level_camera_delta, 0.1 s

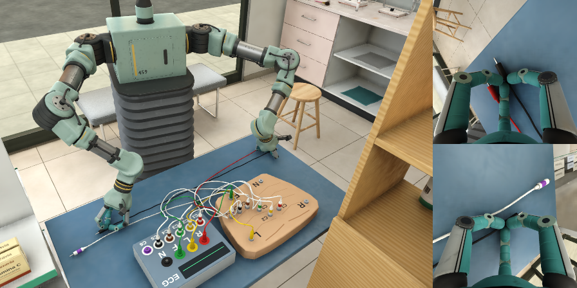R -334 923 715, -35 84 -42, -93 -27 24, 6, tips 0 -9 132, 10 6 131, -10 7 133. L 278 923 1162, 31 84 44, 48 26 -84, 8, tips 0 13 132, 10 -7 130, -8 -6 132. Base. Camera 929, 2 61 79, 100 -4 0

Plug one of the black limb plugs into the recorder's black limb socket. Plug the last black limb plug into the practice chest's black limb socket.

R498501500500500501494t500502498i496498498m505496496 L500501501501500500492t500496498i497503499m503503498 B500500500
